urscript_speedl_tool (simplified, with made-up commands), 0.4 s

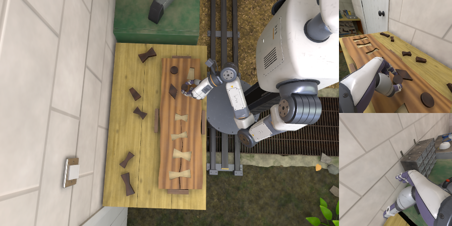R -30 694 626, -83 45 -33, -38 -1 93, 96, tips 15 -12 123, 21 106 124, 4 106 125, -13 107 122, -28 104 102. L 81 1028 302, -61 73 31, 43 -2 90, 15, tips 15 -24 124, 16 -64 125, 7 -45 63, -10 -43 56, -22 -41 51. Base. Camera 1974, 1 98 17, 100 -1 0

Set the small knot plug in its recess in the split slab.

right: speedl(in_tool([0.000, 0.000, 0.000, 0.00, 0.00, 0.00]), a=5)
right: rq_move(0)
right: set_thumb([0.000, 0.000, 0.000])
right: set_index([0.000, 0.000, 0.000])
right: set_middle([0.000, 0.000, 0.000])
right: set_ring([0.000, 0.000, 0.000])
right: set_little([0.000, 0.000, 0.000])
left: speedl(in_tool([-0.089, -0.003, -0.016, 0.10, 0.00, -0.09]), a=5)
left: rq_move(255)
left: set_thumb([0.000, 0.000, 0.000])
left: set_index([0.000, 0.000, 0.000])
left: set_middle([0.000, 0.000, 0.000])
left: set_ring([0.000, 0.000, 0.000])
left: set_little([0.000, 0.000, 0.000])
set_base([0.000, 0.000, 0.000])
